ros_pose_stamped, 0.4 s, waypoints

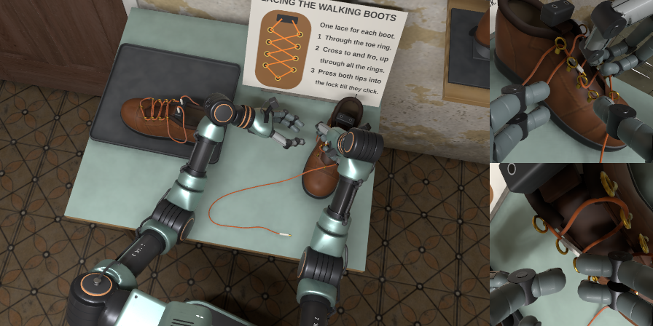R 693 -66 883, 30 36 -89, -37 -81 -45, 8, tips 0 -13 129, 12 12 131, -12 12 131. L 681 10 892, 31 -83 -46, -82 -48 31, 36, tips 0 27 145, 12 -26 147, -12 -26 147. Base. Camera 96 -90 2144, 33 14 -93, 42 -91 1
right_pose: {position: {x: 0.6929, y: -0.0662, z: 0.8835}, orientation: {x: -0.946, y: 0.221, z: -0.108, w: 0.213}}
right_gripper: {position: 0.0076}
right_thumb: {thumb_x: 0.0000, thumb_y: -0.0129, thumb_z: 0.1293}
right_index: {index_x: 0.0115, index_y: 0.0116, index_z: 0.1307}
right_middle: {middle_x: -0.0115, middle_y: 0.0120, middle_z: 0.1306}
left_pose: {position: {x: 0.6812, y: 0.0105, z: 0.8916}, orientation: {x: 0.779, y: -0.355, z: 0.364, w: 0.368}}
left_gripper: {position: 0.0357}
left_thumb: {thumb_x: 0.0000, thumb_y: 0.0270, thumb_z: 0.1454}
left_index: {index_x: 0.0115, index_y: -0.0260, index_z: 0.1468}
left_middle: {middle_x: -0.0115, middle_y: -0.0256, middle_z: 0.1466}
base: {forward: 0.0000, left: 0.0000, turn_left: 0.000}

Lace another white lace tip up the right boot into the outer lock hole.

right_pose: {position: {x: 0.6953, y: -0.0639, z: 0.8748}, orientation: {x: -0.951, y: 0.218, z: -0.093, w: 0.197}}
right_gripper: {position: 0.0075}
right_thumb: {thumb_x: 0.0000, thumb_y: -0.0130, thumb_z: 0.1297}
right_index: {index_x: 0.0115, index_y: 0.0116, index_z: 0.1308}
right_middle: {middle_x: -0.0115, middle_y: 0.0122, middle_z: 0.1308}
left_pose: {position: {x: 0.6811, y: 0.0102, z: 0.8922}, orientation: {x: 0.780, y: -0.351, z: 0.365, w: 0.366}}
left_gripper: {position: 0.0356}
left_thumb: {thumb_x: 0.0000, thumb_y: 0.0269, thumb_z: 0.1454}
left_index: {index_x: 0.0115, index_y: -0.0263, index_z: 0.1468}
left_middle: {middle_x: -0.0115, middle_y: -0.0264, middle_z: 0.1471}
base: {forward: 0.0001, left: 0.0001, turn_left: 0.000}
